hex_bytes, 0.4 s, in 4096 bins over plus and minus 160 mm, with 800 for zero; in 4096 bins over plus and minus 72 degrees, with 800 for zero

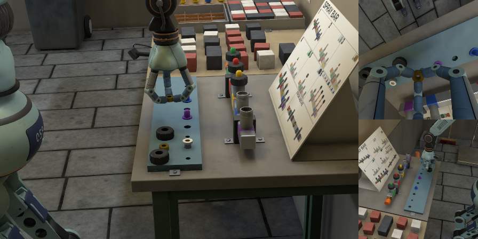R -46 561 1342, 1 100 0, 80 -1 60, 18, tips 0 -18 131, 15 8 132, -14 8 131. Base. Camera 647, -2 41 91, 100 4 0

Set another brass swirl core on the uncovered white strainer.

628A1552580180A76FFAB800800800800800800800800800800800800
